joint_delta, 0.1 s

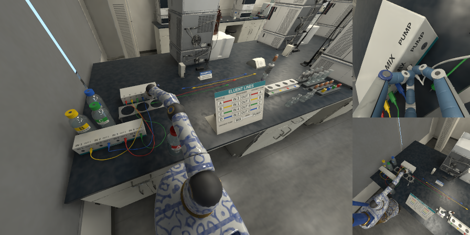R joints 8 81 49 34 -67 36 -156, 880 52 51, 68 3 -73, -73 -4 -68, 0, tips 0 0 137, 10 4 144, -10 4 144. Torso joints 495. Base. Camera 12 123 717, 62 -23 -75, -35 -94 0

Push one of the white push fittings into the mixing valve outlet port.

R494507505482504505487523t500511493i469484472m531485472 B500500500
